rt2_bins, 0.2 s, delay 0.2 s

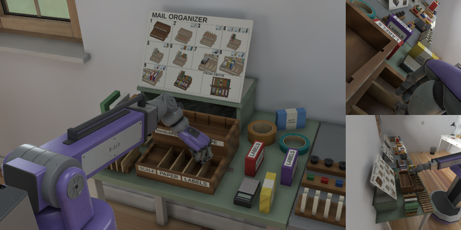R 586 -155 861, 1 0 -100, 1 -100 0, 7, tips 14 37 122, 24 59 122, 6 59 122, -7 29 66, -17 31 58. Base. Camera -531 -626 1822, 75 38 -54, 41 -91 -7

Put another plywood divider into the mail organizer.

0 126 163 137 128 128 128 222 128 128 128 128 128 128 128 128 128 128 129 133 128 127 129 128 128 128
